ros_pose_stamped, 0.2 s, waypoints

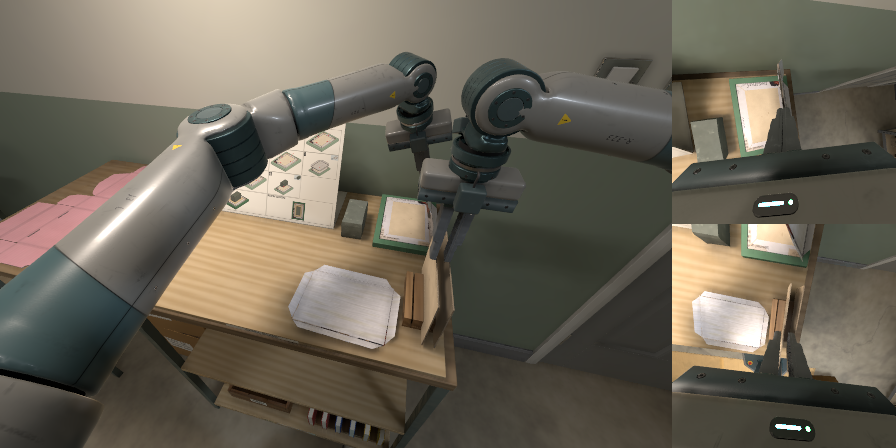R 482 -163 182, 0 0 -100, -18 -98 0, 13. L 745 -183 181, 26 -34 -90, -17 -94 31, 0. Base. Camera 141 2 535, 75 5 -66, 6 -100 0
right_pose: {position: {x: 0.4817, y: -0.1630, z: 0.1817}, orientation: {x: -0.996, y: 0.091, z: 0.000, w: 0.002}}
right_gripper: {position: 0.0130}
left_pose: {position: {x: 0.7454, y: -0.1826, z: 0.1810}, orientation: {x: 0.974, y: -0.061, z: 0.142, w: 0.167}}
left_gripper: {position: 0.0000}
base: {forward: 0.0000, left: 0.0000, turn_left: 0.000}

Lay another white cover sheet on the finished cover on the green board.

right_pose: {position: {x: 0.4813, y: -0.1629, z: 0.1587}, orientation: {x: -0.996, y: 0.091, z: -0.001, w: 0.001}}
left_pose: {position: {x: 0.7513, y: -0.1449, z: 0.1577}, orientation: {x: 0.982, y: -0.074, z: 0.149, w: 0.094}}
base: {forward: -0.0001, left: 0.0002, turn_left: 0.000}
